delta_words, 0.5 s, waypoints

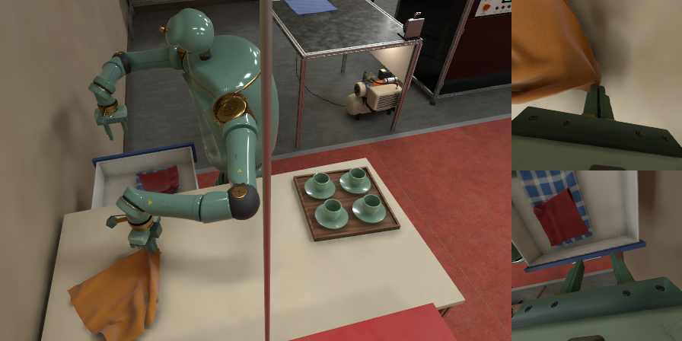R -557 866 1116, 0 100 -1, -97 0 -22, 48. L -337 924 633, 1 100 0, 19 -1 98, 2. Base. Camera 1774, -2 69 72, 100 2 0

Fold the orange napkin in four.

R right 0 L left 9 down 2 away 58 cw 2 close 2 B500500500
